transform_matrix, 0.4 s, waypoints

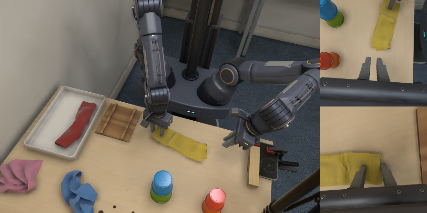R 384 -43 13, 0 4 -100, -19 -98 -4, 34. L 450 226 170, 0 -43 -90, -100 0 0, 13. Base. Camera 1049 124 988, -63 -16 -76, -31 95 6
right matrix: 0.982 -0.190 0.005 0.384 -0.190 -0.981 0.043 -0.043 -0.003 -0.043 -0.999 0.013; gripper: 0.034
left matrix: -0.001 -1.000 -0.001 0.450 -0.904 0.001 -0.427 0.226 0.427 0.001 -0.904 0.170; gripper: 0.013
base: 0.000 0.000 0.000

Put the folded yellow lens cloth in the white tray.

right matrix: 0.982 -0.190 0.005 0.385 -0.190 -0.981 0.047 -0.038 -0.004 -0.047 -0.999 0.011; gripper: 0.022
left matrix: -0.001 -1.000 -0.001 0.450 -0.904 0.001 -0.426 0.226 0.426 0.001 -0.904 0.170
